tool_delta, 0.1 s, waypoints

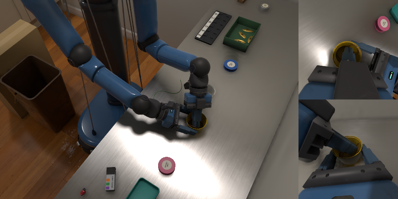R 144 941 537, 92 37 -16, -17 -1 -99, 76. L 151 932 527, -4 80 -60, -99 -12 -11, 1. Camera 968, -3 82 57, 100 3 0

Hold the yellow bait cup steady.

R500500499500500501497 L500500501500500500511
